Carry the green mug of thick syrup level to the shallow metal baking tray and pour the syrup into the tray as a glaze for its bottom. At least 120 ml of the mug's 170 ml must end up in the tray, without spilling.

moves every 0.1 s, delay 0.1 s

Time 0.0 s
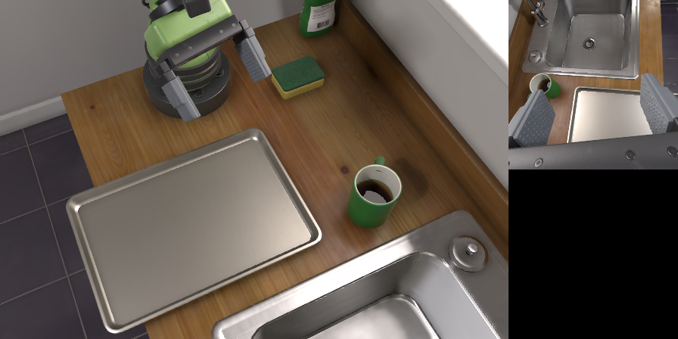C559 R492628348549560436421498438094

hold
R503503500500499500500
R507507499500496500500
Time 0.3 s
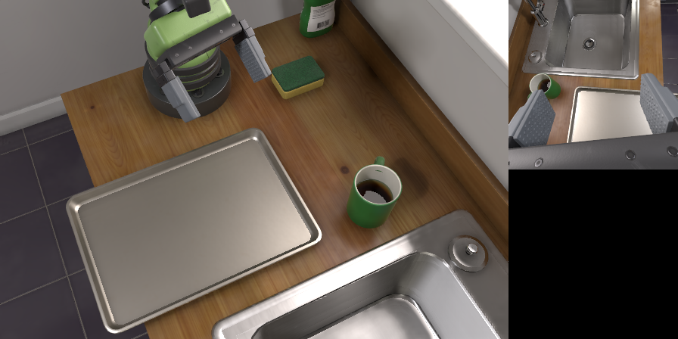C559 R493628348549560437422498438094

R517516499501491501500
R527525498502486501500
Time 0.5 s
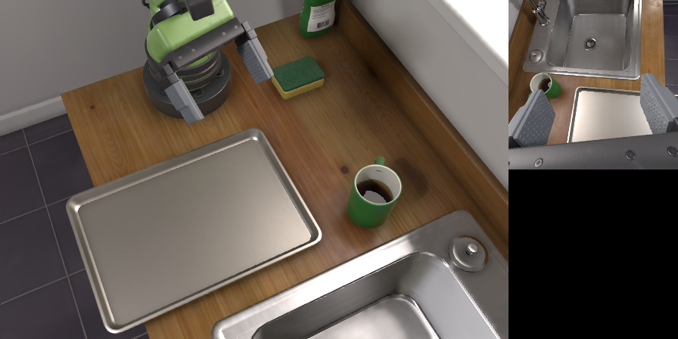C559 R495630348551560438424498435094

R537534499502482502500
R542539500502479502500
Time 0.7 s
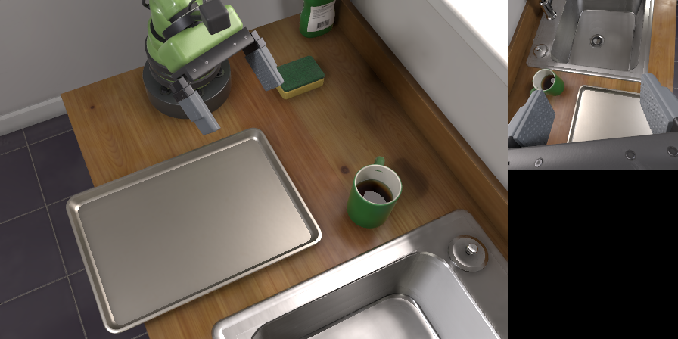C559 R502637347557562446433498426094

R545541501502477502500
R546541502502476502500
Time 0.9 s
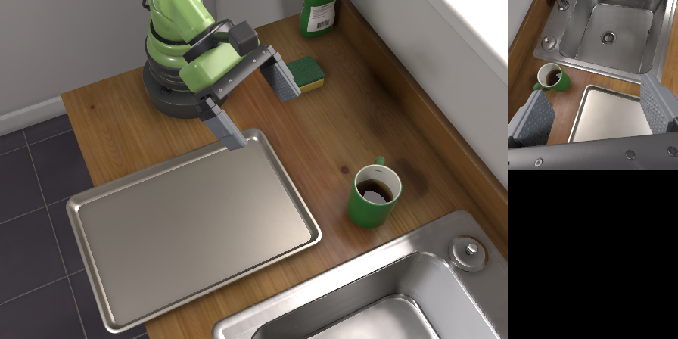C559 R508642348562563453440498420094

R546542504502476502500
R546542506502476502500
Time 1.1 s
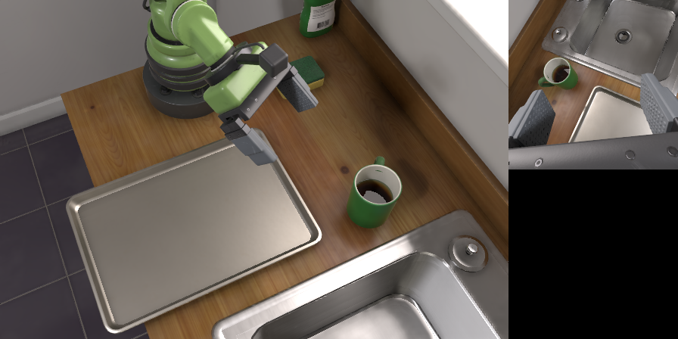C559 R515649348567564462452499412094

R545543508502476503500
R544543509502476503500
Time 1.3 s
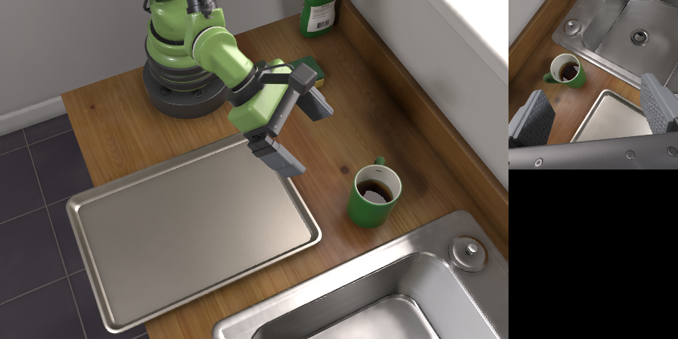C559 R523656349570566473465499407094

R543544510501476503500
R543546511501476503500
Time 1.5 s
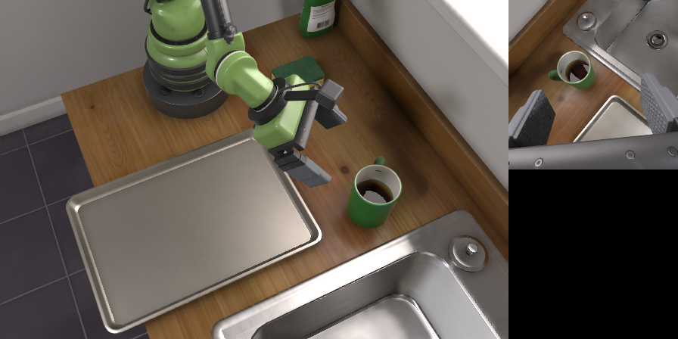C559 R532665351572568486481499402094

R541545512501477502500
R538544512501478502500
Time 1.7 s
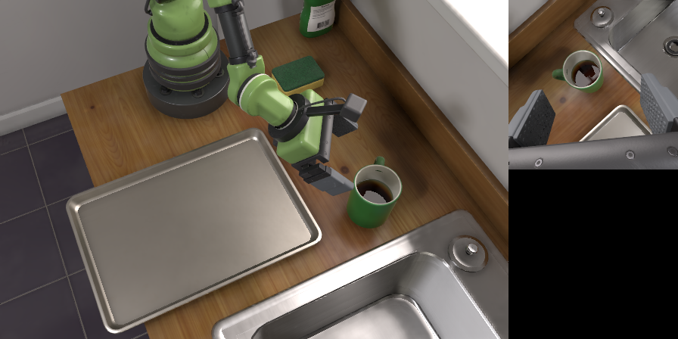C559 R537671352573569493491500400094

R531537511500482502500
R523528508500486502500
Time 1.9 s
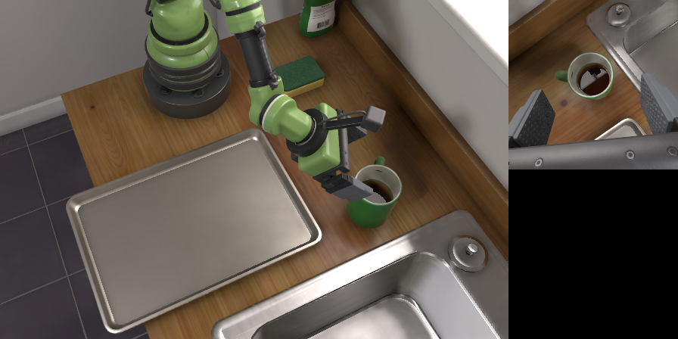C559 R543678354572569502503500400094

R514518505
R507509502500496500500
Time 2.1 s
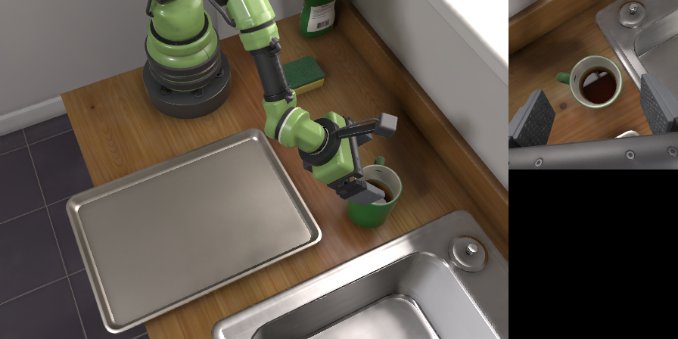C559 R546681355571570507509500400094

hold
hold
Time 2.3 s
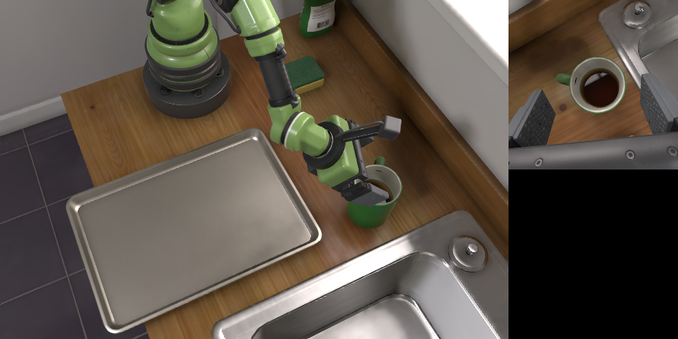C559 R547682356571570507510500401094

hold
R500504500
R501510500
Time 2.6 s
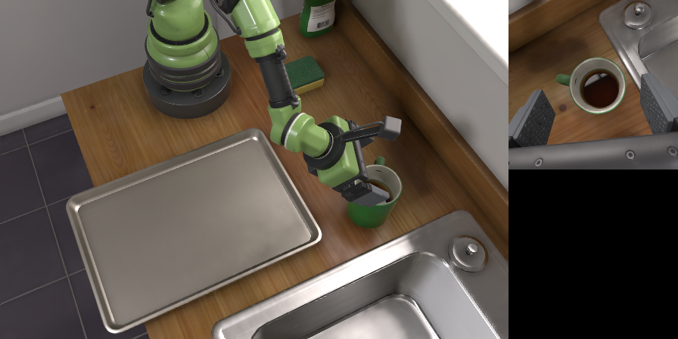C559 R547682356571570507510500401094

R503520500
R505529500
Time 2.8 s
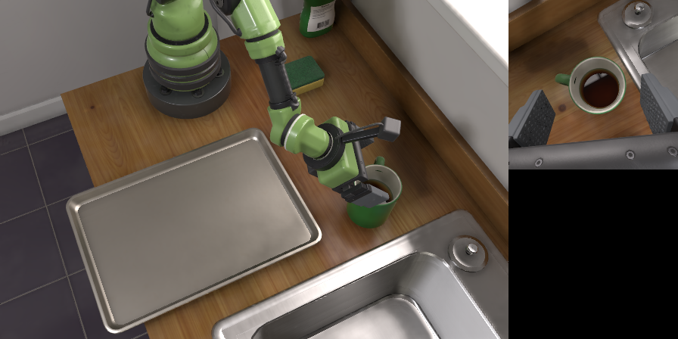C559 R547684356571570507510500401094

R506536500
R507538500
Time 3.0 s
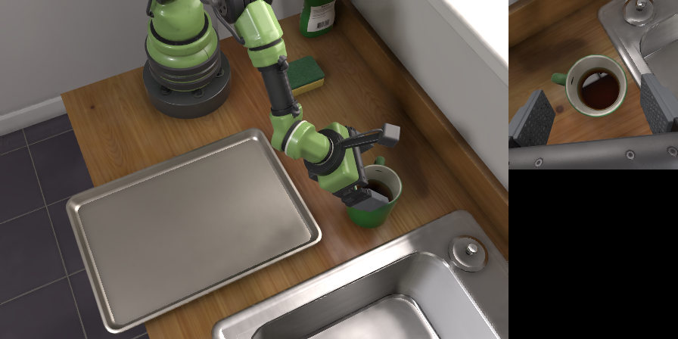C559 R548689356571570508510500401094

R507534500
R506529500
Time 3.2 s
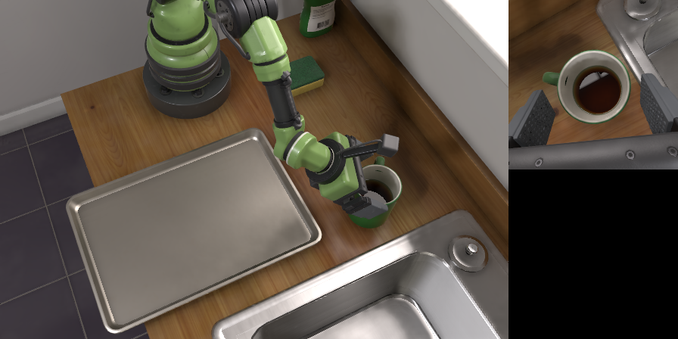C559 R549696356571570508510500401094

R504521500
R503515500
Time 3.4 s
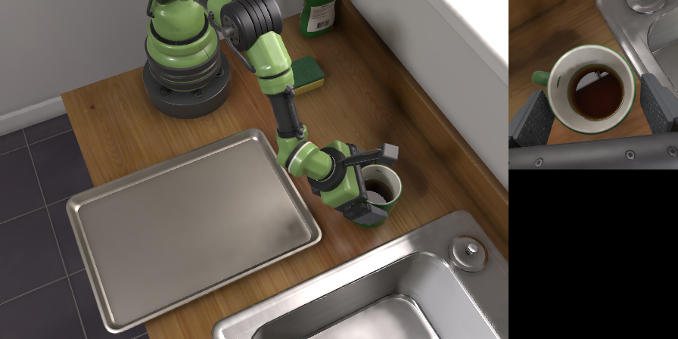C559 R550700356571570508510500401094

R502509500
R501506500
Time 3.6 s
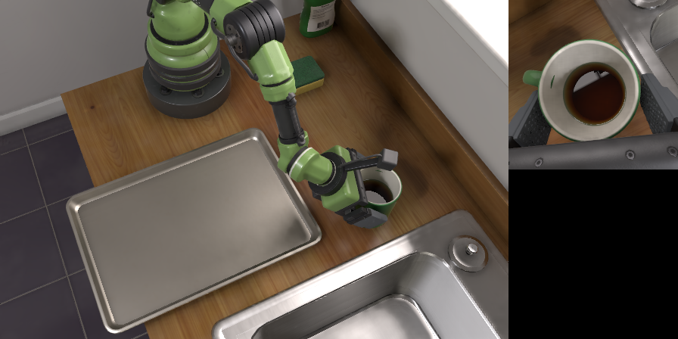C559 R551703356571570507510500401094

hold
hold
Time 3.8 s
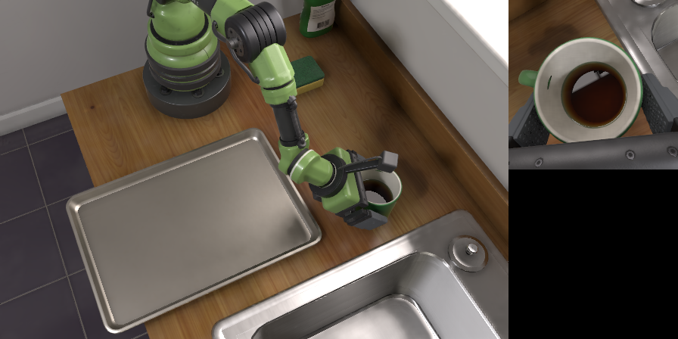C559 R551704356571570507510500401094

hold
R500500500500500500460
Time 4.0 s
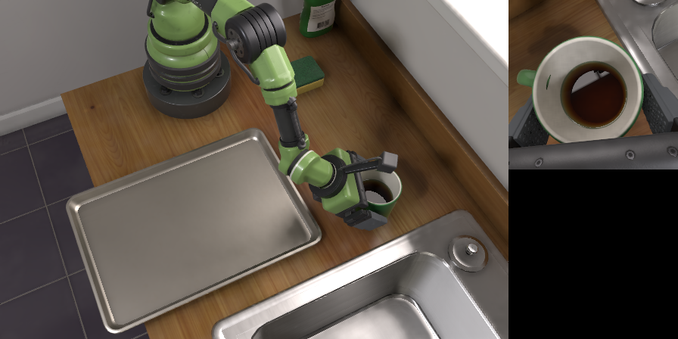C559 R551704356571570507510500401094

R500500500500500500460
R500500500500500500460
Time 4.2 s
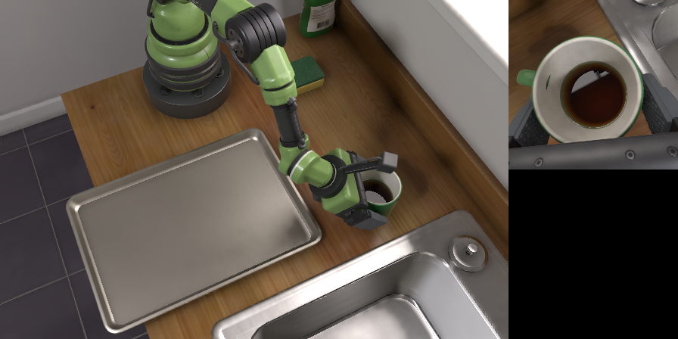C559 R551704356571570507510500401078

R500500500500500500490
R500500500500500500490
R500500500500500500490
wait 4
R500497500
R500492500
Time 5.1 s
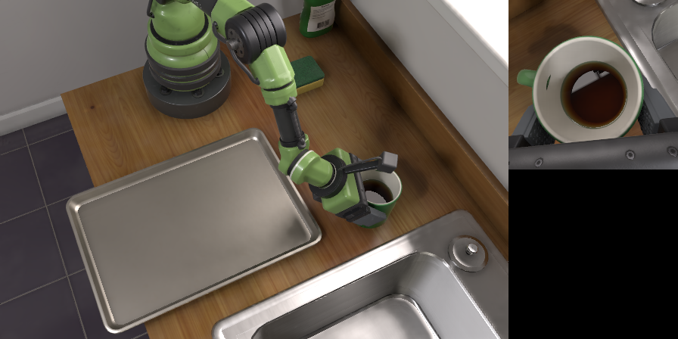C559 R551704356571570507510500401079

R498483499500502500500
R494474498500504500500
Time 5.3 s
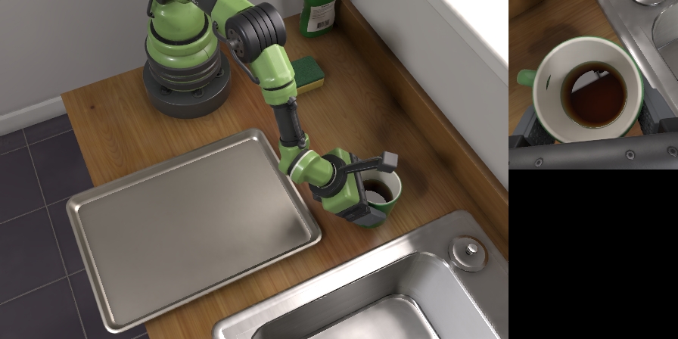C559 R551702356571570507510500400079

R485469495500508500500
R476468493500512500500
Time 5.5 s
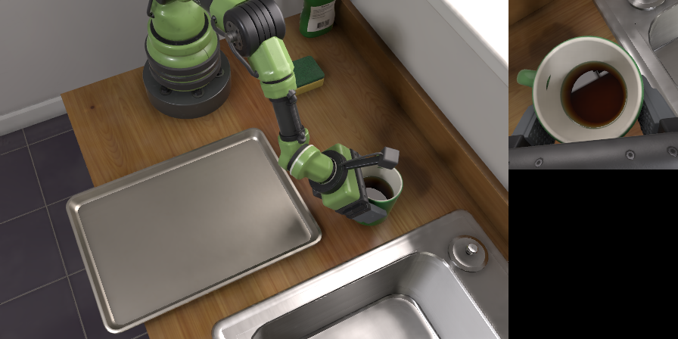C559 R549697355571570504506500400079

R467473491500516500500
R460480491500518500500
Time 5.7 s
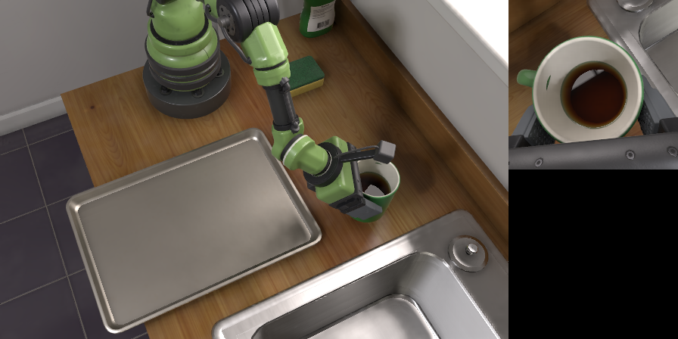C559 R546693354571570500500500400079

R454487492500519499500
R450492493500519499500
